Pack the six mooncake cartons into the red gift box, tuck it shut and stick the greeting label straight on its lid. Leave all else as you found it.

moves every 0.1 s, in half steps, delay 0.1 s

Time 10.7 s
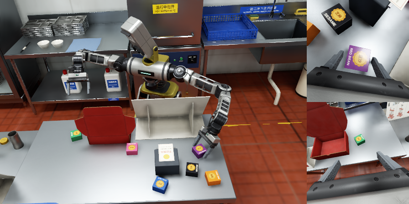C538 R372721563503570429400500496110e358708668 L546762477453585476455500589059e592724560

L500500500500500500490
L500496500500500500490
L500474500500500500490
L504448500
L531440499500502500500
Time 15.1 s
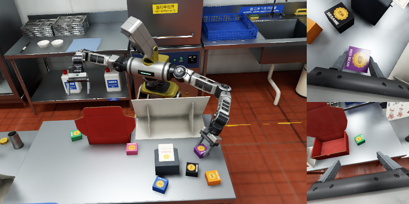C538 R372721563503570429400500496110e358708668 L548761477453585476454500589060e592724560

L534448505500502500500
L566460507502504499500
L585472507504506500500
L589478509506506498500
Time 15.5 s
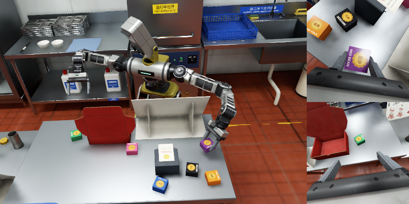C538 R372721563503570429400500495110e358708668 L561751478453586479457499590060e593721560

L589480509503504498500
L591480508501502497500
L589474505499500498500
L583468504498496501500
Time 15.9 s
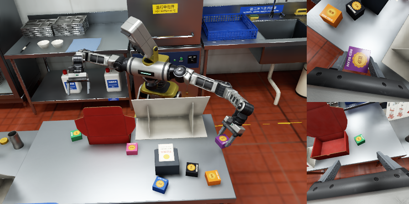C538 R372721563503570429400500496110e358708668 L581746480453586480459498591060e592719558

L568466502497492502500
L552470500494492502500
L529482501
hold
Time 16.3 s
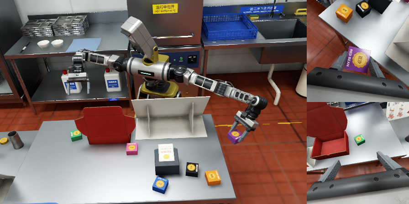C538 R372721563503570429400500496110e358708668 L592739481453585476454500589060e590717556

L501500497
hold
L500500500
hold
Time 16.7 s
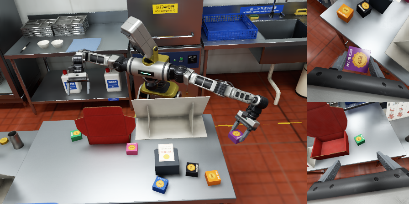C538 R372721563503570429400500496110e358708668 L592740481453585476454500589060e590717556

R500494500e500494500 L500492500e500492500
R500482500e500482500 L500482500e500480500
R500470500e500470500 L500470500e500468500
R500460500e500460500 L500458500e499460498
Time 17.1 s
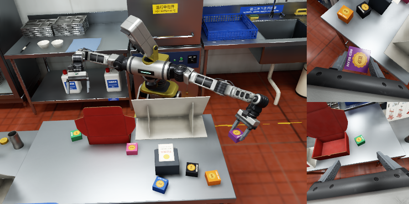C538 R372717563503570429400500496110e358704668 L592736481453585476454500589060e590712556

R500450500e500452500 L500448500e498454497
R500444500e500448500 L500446500e497452495
R500452500e500452500 L500454500e499454498
R500458500e501456502 L498456501e500456500
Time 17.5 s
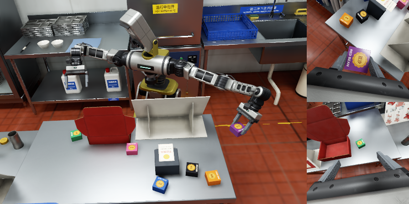C538 R372705563503570429400500496110e359693668 L592724480453585476454500589060e589702555

R500464500e500464500 L500464500e500462500
R500464500e500466500 L500464500e499464498
R500466500e500466500 L500464500e499464498
R500466500e500466500 L500466500e500466500
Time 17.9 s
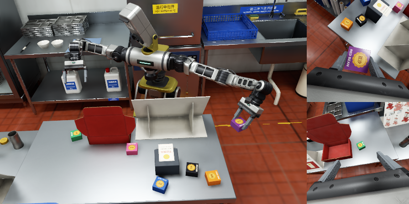C538 R372697563503570429400500496110e359685668 L592716481453585476454500589060e589694555

R500468500e500468500 L500468500e500466500
R500470500e500470500 L500468500e500468500
R500470500e500470500 L500470500e500470500
R500468500e499468503 L500470500e500468500
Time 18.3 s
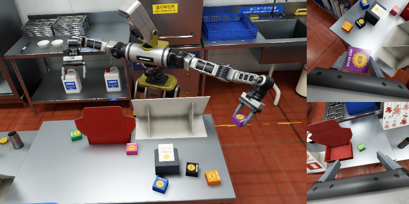C538 R372690563503570429400500496110e359678668 L592709480453585476454500589060e589687555

R500464500e500464500 L500464500e500462500
R500466500e500466500 L498464501e500464500
R500470500e500470500 L501468502e500470500
R500476500e498476501 L500476500e501474502
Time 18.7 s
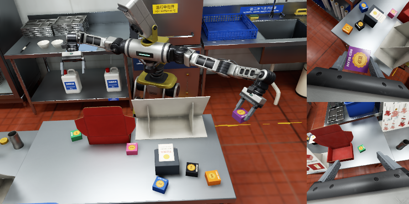C538 R372684563503570429400500496110e359672668 L592702481453585476454500589060e590681555

Re498486501 L500488500e502480503
R500498500
R500500500
hold
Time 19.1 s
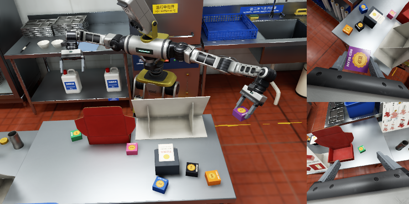C538 R372681563503570429400500495110e358668668 L592700480453585476454500589060e590677556

hold
hold
B499500508
B497500525
L504498502 B495500542
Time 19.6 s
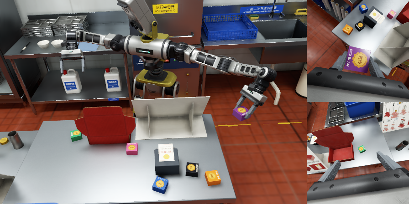C538 R373681561505570429400500494110e358669664 L595700483454585475453500588060e593677560

R503498501 B494500551
R502500499 B495500550
B496500539
B498500521
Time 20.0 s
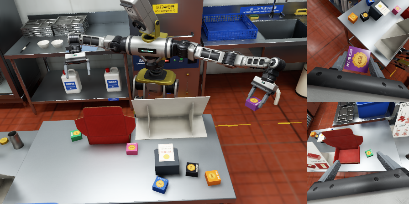C538 R387681547515570431402500479110e356668647 L618700503458585468440500580060e603677579

R498500501 L497500499
R497500502 L496500498
hold
hold
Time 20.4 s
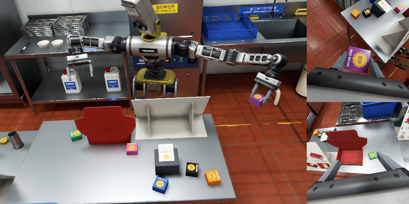C538 R388681546517570431403500477110e355669646 L620700506458585467439500579060e604677580

hold
hold
L496496500
L473484498500498500500
L444472498500494500500
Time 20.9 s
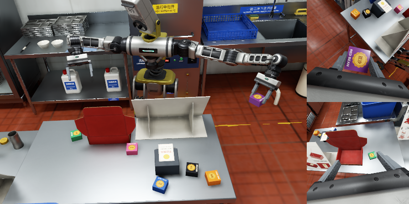C538 R388681546516570431403500477110e355669646 L619699506459585467438500579060e605677581

L423458499503494501500
L413446498
L409442494501498502500
L409442494501498502500
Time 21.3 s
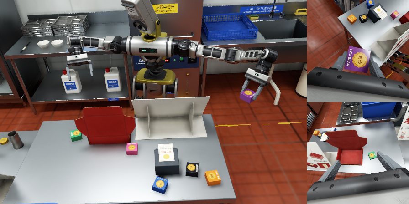C538 R388681546516570431403500477110e355669646 L604691505460585467436499577060e606677585

L410442496504496502500
L410444496
L410444496501496502500
L410444496501494502500e478486462
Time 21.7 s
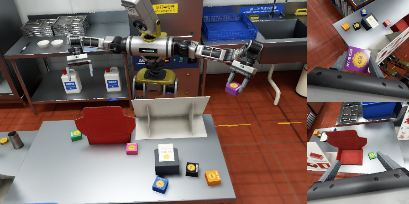C538 R388681546516570431403500477110e355669646 L582677504460586467434497575060e602676576

Re500502500 L408446497501492502500e476476463
Re500504500 L408450497501492502500e477468467
L406450498501492502500e474466471
L406450498501490502500e470458467
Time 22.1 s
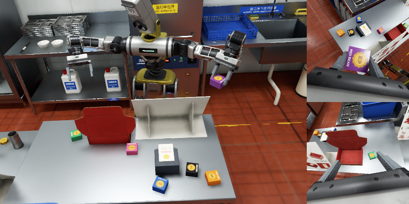C538 R388681546516570431403500477110e355669646 L564667504461586466430496571060e598672570

L405454499500490500500e463460464
L405456499500490500500e463460469
L403460500500488500500e459456469
L401462501500486500500e454452472
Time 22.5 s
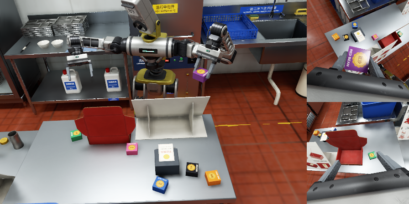C538 R388681546516570431403500477110e355669646 L542656503464586464424496565060e590663563

L400468500500484500500e452454476
L400470500499484503500
L400474503498484501500
L400480503500484500500
